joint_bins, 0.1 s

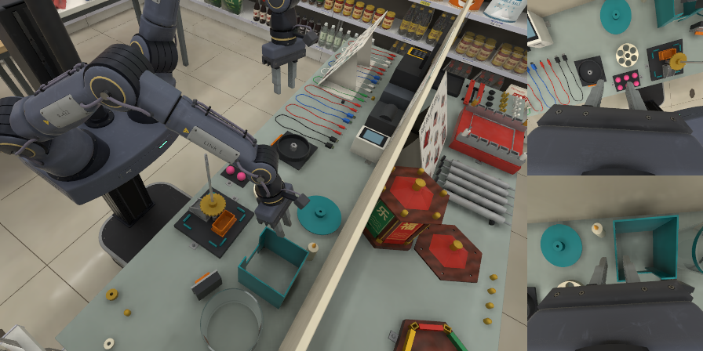R joints -34 69 -23 62 -8 39 28, 656 23 180, 37 1 -93, 2 -100 0, 28. L joints -9 10 -15 95 -13 63 -23, 467 299 382, 19 -7 -98, -34 -94 0, 41. Torso joints 582. Base. Camera 760 -321 865, -28 53 -80, 84 54 7

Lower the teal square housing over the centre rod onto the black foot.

128 128 128 128 128 128 128 66 128 128 128 128 128 128 128 94 128 128 128 128
